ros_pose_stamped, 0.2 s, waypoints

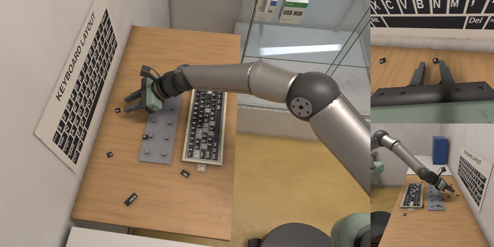R 768 -362 897, 83 16 -54, 19 -98 0, 30. Base. Camera 514 109 1652, 7 -49 -87, -99 -13 -1
pose: {position: {x: 0.7683, y: -0.3622, z: 0.8971}, orientation: {x: -0.874, y: -0.084, z: -0.477, w: 0.048}}
gripper: {position: 0.0300}
base: {forward: 0.0000, left: 0.0000, turn_left: 0.000}

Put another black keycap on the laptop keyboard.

pose: {position: {x: 0.8008, y: -0.3637, z: 0.8884}, orientation: {x: -0.871, y: -0.094, z: -0.480, w: 0.050}}
base: {forward: -0.0002, left: 0.0000, turn_left: 0.000}
